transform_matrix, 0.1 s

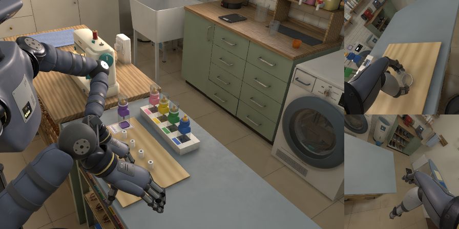R 474 -385 378, 0 0 -100, 100 0 0, 96, tips 15 -12 123, 21 106 124, 4 106 125, -13 107 122, -28 104 102. L 392 77 40, 0 0 -100, -98 18 0, 42, tips 15 -17 124, 24 -74 125, 6 -75 125, -10 -40 66, -22 -39 59. Base. Camera 507 -902 987, 7 82 -57, 100 -6 4
right matrix: 0.000 1.000 0.000 0.474 1.000 0.000 0.000 -0.385 0.000 0.000 -1.000 0.378; gripper: 0.096; thumb: 0.015 -0.012 0.123; index: 0.021 0.106 0.124; middle: 0.004 0.106 0.125; ring: -0.013 0.107 0.122; little: -0.028 0.104 0.102
left matrix: -0.179 -0.984 0.003 0.392 -0.984 0.179 -0.003 0.077 0.002 -0.003 -1.000 0.040; gripper: 0.042; thumb: 0.015 -0.017 0.124; index: 0.024 -0.074 0.125; middle: 0.006 -0.075 0.125; ring: -0.010 -0.040 0.066; little: -0.022 -0.039 0.059
base: 0.000 0.000 0.000

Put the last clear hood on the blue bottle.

left matrix: -0.175 -0.985 0.002 0.392 -0.985 0.175 -0.003 0.077 0.002 -0.003 -1.000 0.040; gripper: 0.036; thumb: 0.015 -0.019 0.124; index: 0.024 -0.073 0.125; middle: 0.006 -0.070 0.125; little: -0.021 -0.039 0.060
